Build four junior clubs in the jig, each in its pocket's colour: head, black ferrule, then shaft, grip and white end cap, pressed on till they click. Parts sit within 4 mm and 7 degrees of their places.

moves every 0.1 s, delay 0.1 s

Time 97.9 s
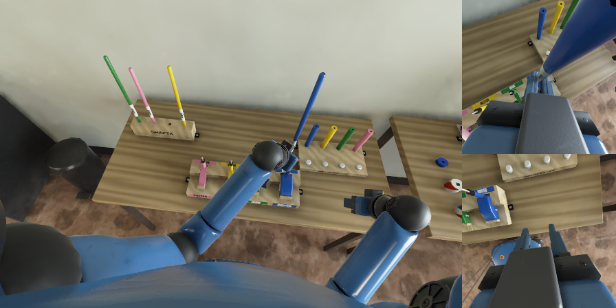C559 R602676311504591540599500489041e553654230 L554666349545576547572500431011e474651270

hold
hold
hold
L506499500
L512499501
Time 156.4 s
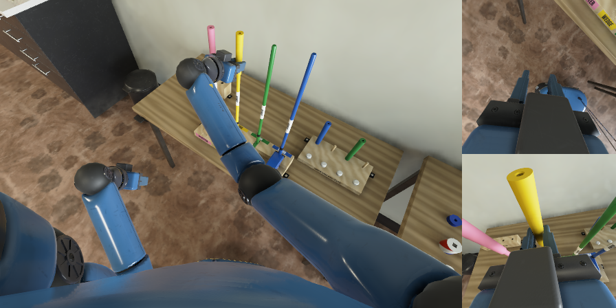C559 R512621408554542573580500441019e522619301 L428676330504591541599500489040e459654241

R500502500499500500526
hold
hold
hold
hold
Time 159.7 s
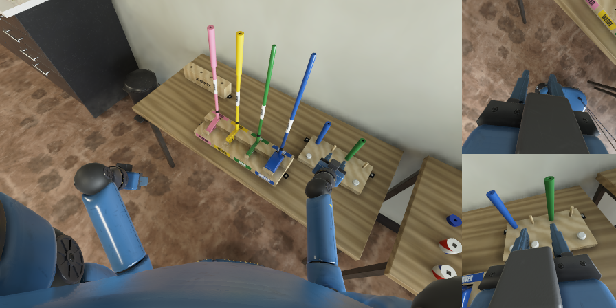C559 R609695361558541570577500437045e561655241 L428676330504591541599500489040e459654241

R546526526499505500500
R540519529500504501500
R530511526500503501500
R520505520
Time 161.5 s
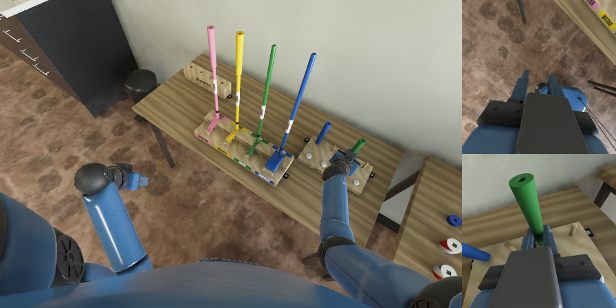C559 R632706376562542566572501431019e571650268 L428676330504591541599500489040e459654241

R500492500
R500477500
R500464499
R499457499500500499500
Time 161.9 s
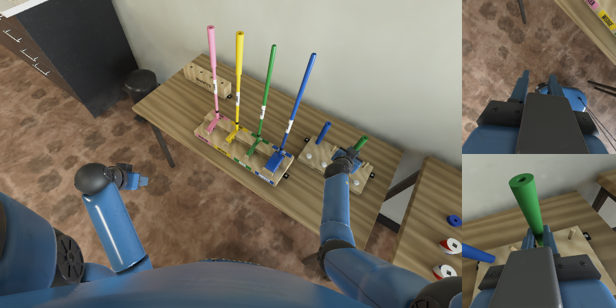C559 R632699376562543566572501431019e570650266 L428676330504591540599500489040e459654241

R495450499
R487443497501501499500
R479441495
R473441493501500498500
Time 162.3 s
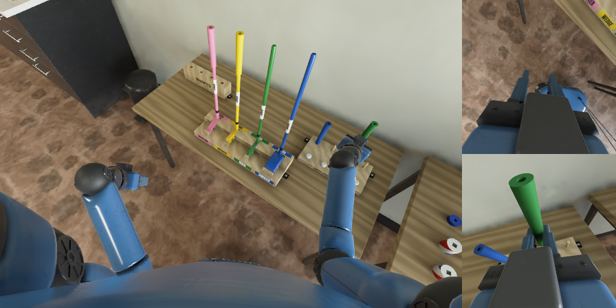C559 R628677375563542566572500431019e567652261 L428676330504591540599500489040e458654241

R469442492
R466445490501501499500
R464446489502501499500
R462448489
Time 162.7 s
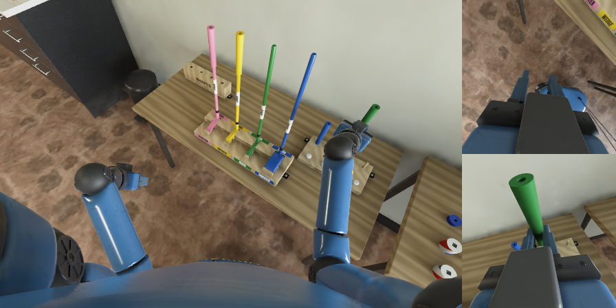C559 R614652371564540566572500431019e564653257 L428676330504591541599500489040e459654241

R460449489501500499500
R459450488
R458451489501501499500
R456451490
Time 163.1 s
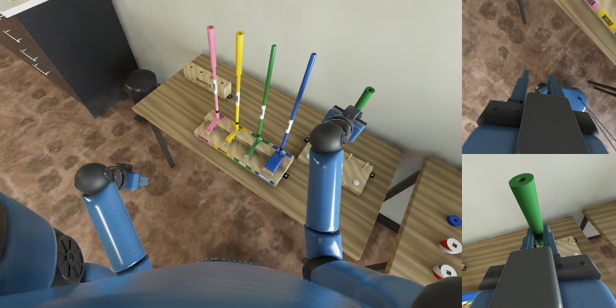C559 R596630366564538567572500431019e561653259 L428676330504591541599500489040e459654241

R455453492
R454454493
R452455496499501500500
R451456499
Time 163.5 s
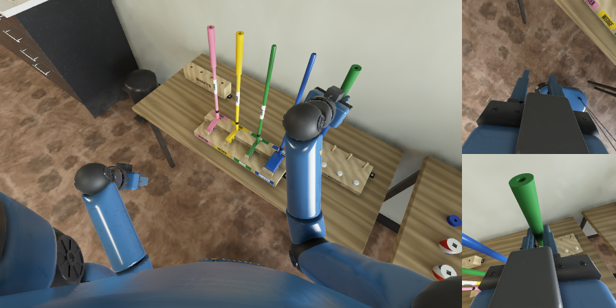C559 R576610362564538567572500431019e553649270 L428676330504591541599500489040e459654241

R450457505499500501500
R450459512
R451463521499500501500
R453468531
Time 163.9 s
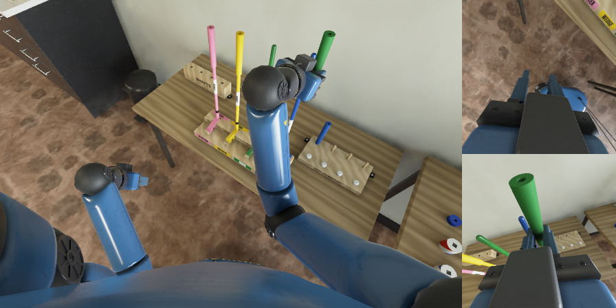C559 R554592365564540566572500431019e538638287 L428676330504591541599500489040e459654241

R459475541499500501500
R467481549
R477489547500499501500
R487497536
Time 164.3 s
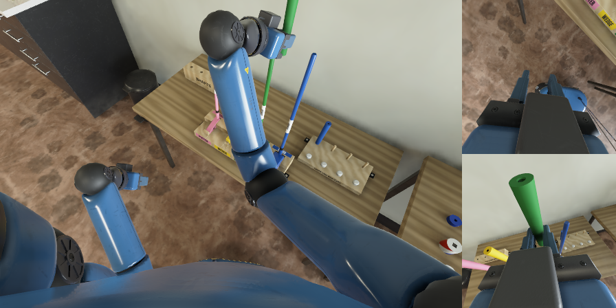C559 R537582383564542565572499430019e526622300 L428676330504591541599500489040e459654241

R495501522500499501500
R499503509
hold
hold
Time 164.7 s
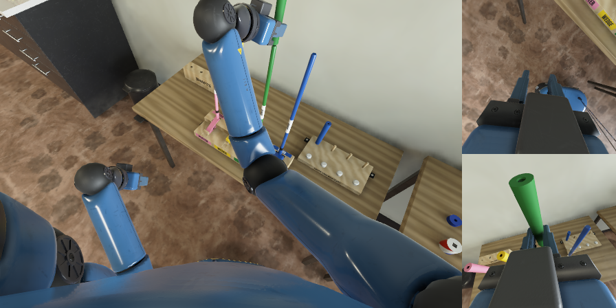C559 R535582391563543565572500431019e524615305 L428676330504591541599500489040e459654241

hold
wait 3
R500501500
R500503500
R500504500
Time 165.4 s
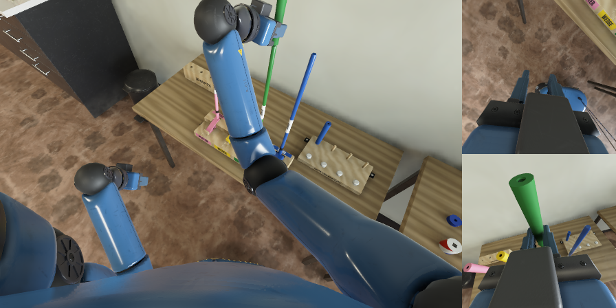C559 R535583391563543565572500431019e524616305 L428676330504591541599500489040e459654241

R500505500
R500506499
R500509499
R500517500
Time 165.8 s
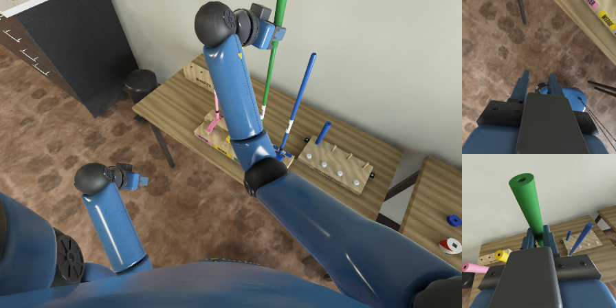C559 R535585391563543565572500431019e525617304 L428676330504591540599500489040e459654241

R500527500
R500535500
R500539500
R500540500
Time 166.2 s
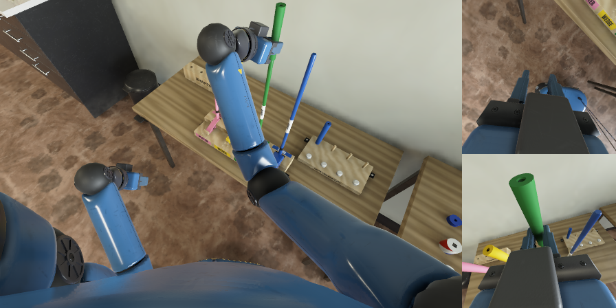C559 R535596391563543565572500431019e527623300 L428676330504591540599500489040e459654241

R500540499
R500534500
R500527501
R501520501498500501500
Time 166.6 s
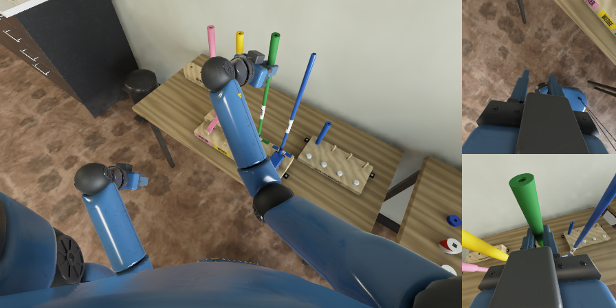C559 R535613391563542565572500431019e531630294 L428676330504591540599500489040e459654241

R501518501
R501519502496500501500
R501516503
R500508502497499501500
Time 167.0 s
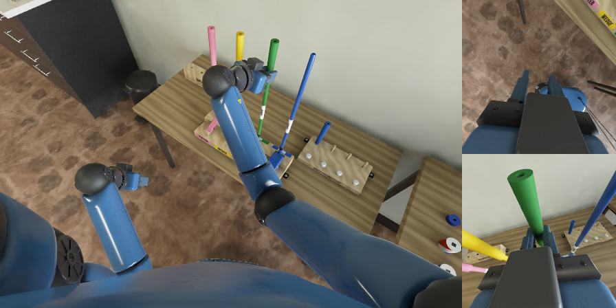C558 R535617393563541566572500431020e532632294 L428676331504591541599500489040e459654242

R500502500498499501500
R500501500499500501500
hold
hold
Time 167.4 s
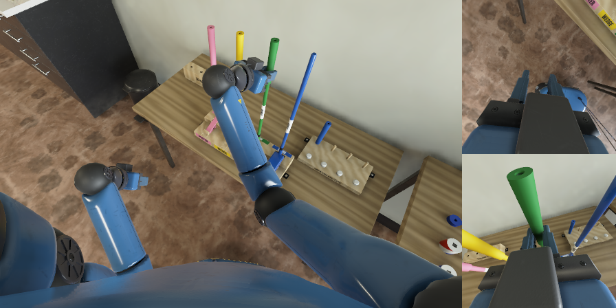C559 R535616392563542566572500431019e531632292 L428676330504591540599500489040e459654241

hold
R500501500499500501526
hold
hold
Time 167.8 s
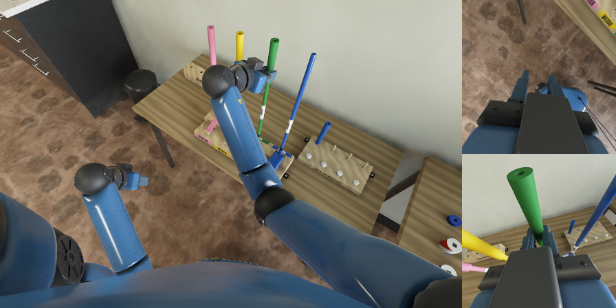C559 R535616392563542565572500431019e531632293 L428676330504591541599500489040e459654241

hold
hold
hold
R499499499
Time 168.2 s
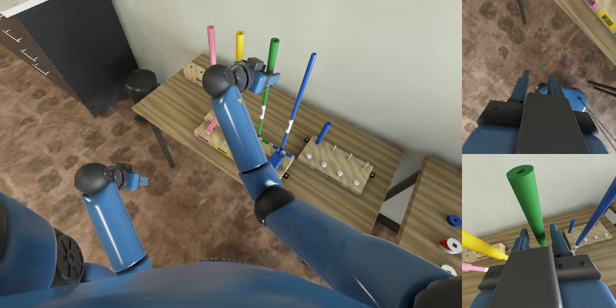C559 R535617392563543565572500431045e531632293 L428676330504591540599500489040e459654241

R494498493
R488498485500499500500
R485506478500498499500
R487516473501497499500
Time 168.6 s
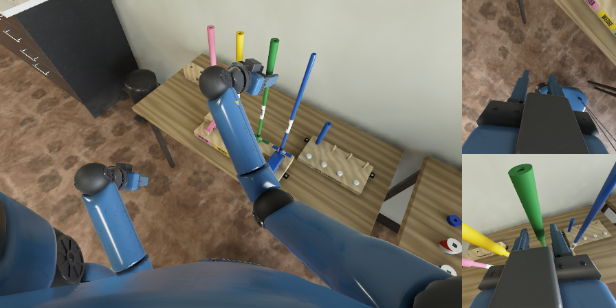C559 R532616388562543566573500431045e530632291 L428676330504591540599500489040e459654240

R496528468501495499500
R506536466501495499500
R518541467502494499500
R528542470502494499500
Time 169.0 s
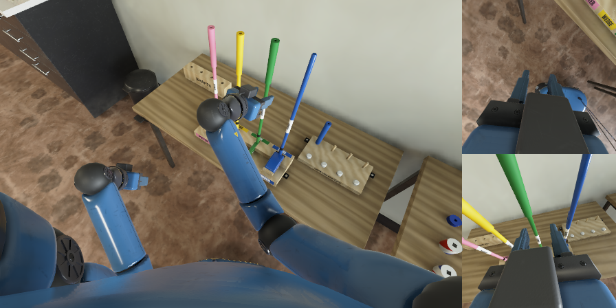C559 R530627375558541570577499436045e535643277 L428676330504591540599500489040e459654241

R535542475501495499500
R539541481501495499500
R542541487501495499500
R545540492501496500500
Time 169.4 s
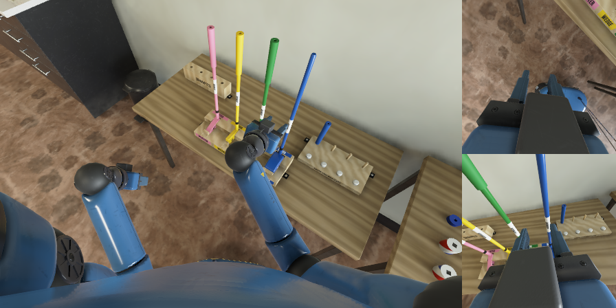C559 R544646364552539576582500443045e551653256 L428676330504591541599500489040e459654241

R546540498501497500500
R545540503500498500500
R544540508
R544540513
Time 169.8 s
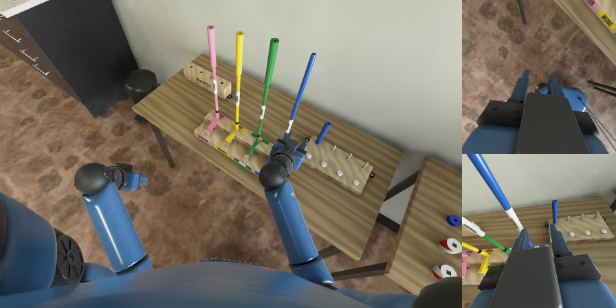C559 R564664363548538579585500448045e560655242 L428676330504591541599500489040e459654241

R542541519499501500500
R540541524499502500500
R538540529499503501500
R535539532498503501500
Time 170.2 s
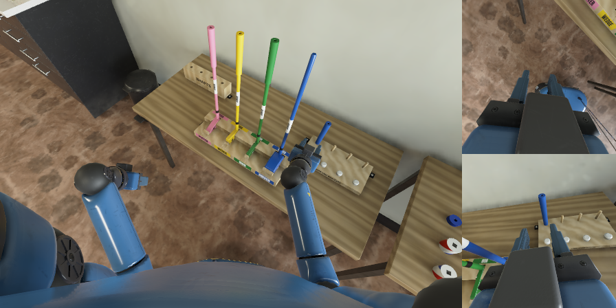C559 R583682371549539578584500446045e560655245 L428676330504591541599500489040e459654241

R531538536498503501500
R527537539498503501500
R522530536499503501500
R516522531
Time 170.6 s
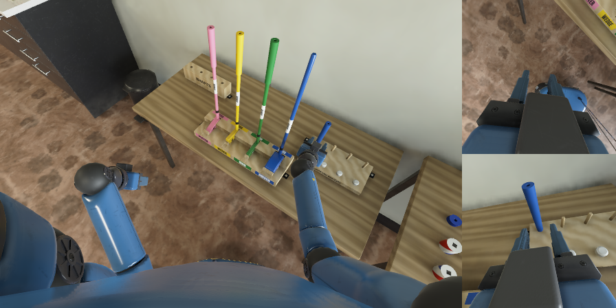C559 R597699386552541575582500443045e562651265 L428676330504591541599500489040e459654241

R513512525499501500500
R511505518
R506501510
hold
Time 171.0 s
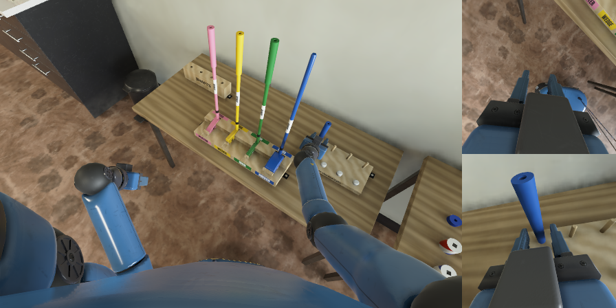C559 R603706396553542573581500441045e565644283 L428676330504591540599500489040e459654240

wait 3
R500500500500500500460
R500500500500500500460
R500500500500500500460
hold
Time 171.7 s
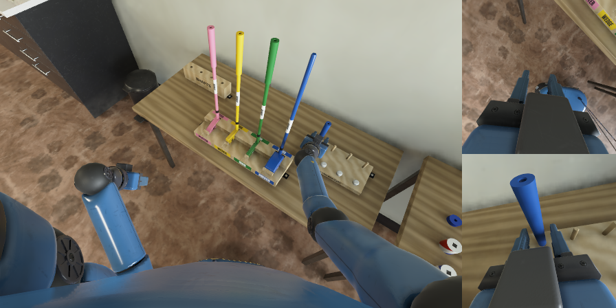C559 R604706397553542573581500441045e565643284 L428676330504591541599500489040e459654241

hold
R500499500500500500469
hold
hold
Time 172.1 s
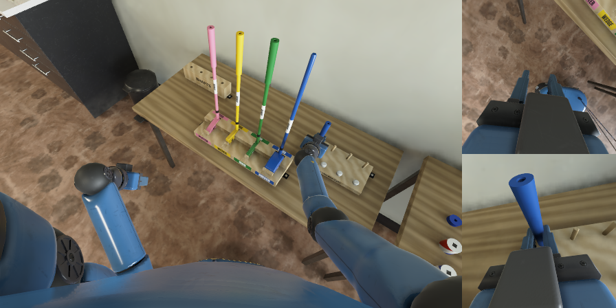C559 R604706397553542573581500441020e565643284 L428676330504591541599500489040e459654241

R500497500
R501485500
R500470499
R499460499
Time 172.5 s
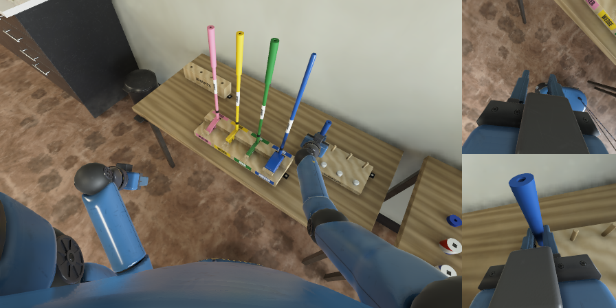C559 R604703397553542573581500441019e565644282 L428676330504591540599500489040e459654240

R499455498
R497448494500501500500
R493442490
R491438486
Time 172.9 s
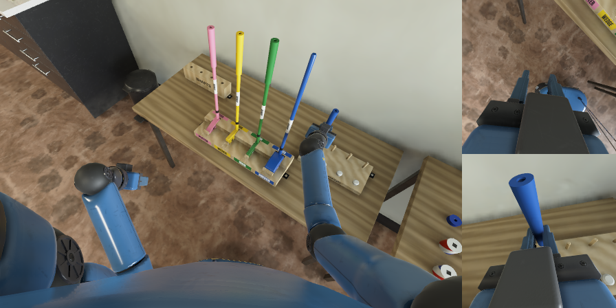C559 R603684396553543573581500441019e564648274 L428676330504591541599500489040e459654241

R491437484
R491436483501501499500
R491436483
R491437483
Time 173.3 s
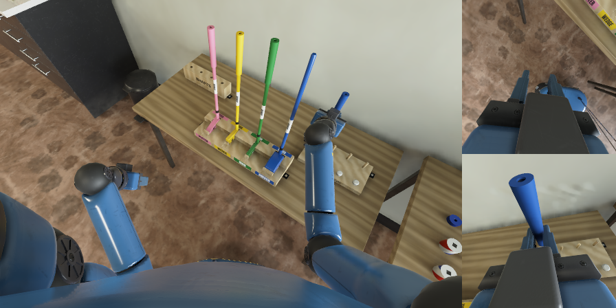C559 R599657389554542573580500441019e562650269 L428676330504591541599500489040e459654241

R490437484500501500500
R488436484
R487436484
R484437485
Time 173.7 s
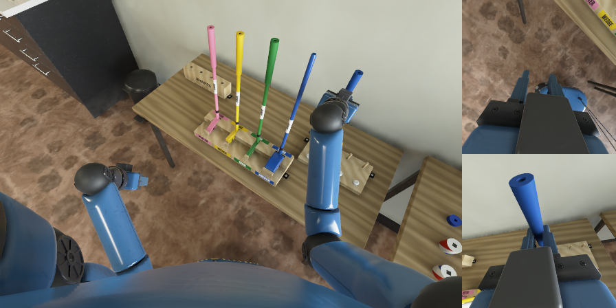C559 R594629381554542573580500440019e561649272 L428676330504591541599500489040e459654241

R482438486
R477439488
R472440491
R465444494500500500500
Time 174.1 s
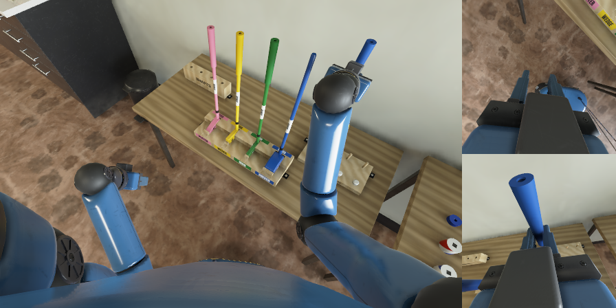C559 R586603375554542573580500440019e557642285 L428676330504591541599500489040e459654241

R459449498
R454458502
R453469505
R464484505
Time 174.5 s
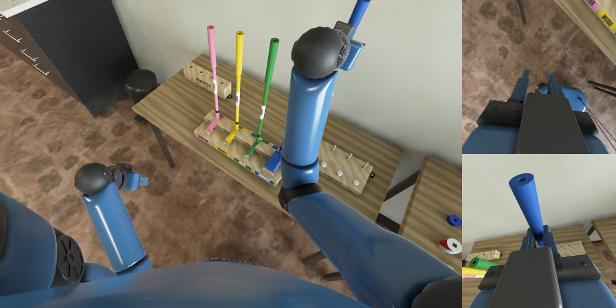C559 R568581374554542573580500441019e544629300 L428676330504591541599500489040e459654241

R477495504
R490501502
R498502500500499500500
R501502500
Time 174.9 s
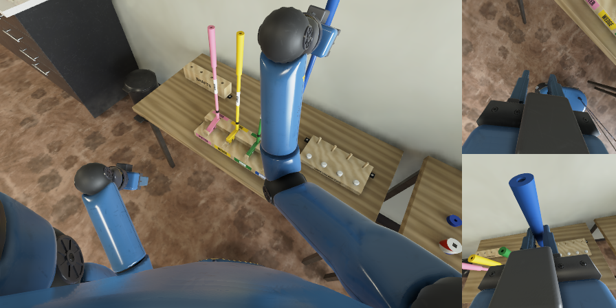C559 R557577375554542573580500440019e537625302 L428676330504591540599500489040e459654241

hold
hold
hold
hold
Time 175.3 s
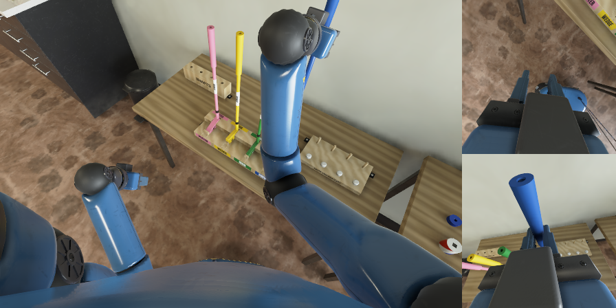C559 R557578375554542573581500441019e537626302 L428676330504591541599500489040e459654241

hold
R500502500
R499504500
R499505500
R499504500
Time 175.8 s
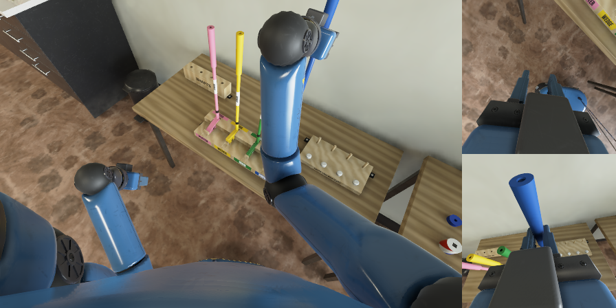C559 R557579376554542573581500441019e537626301 L428676330504591541599500489040e459654241

R500505500
R500508500
R501518499
R501527499
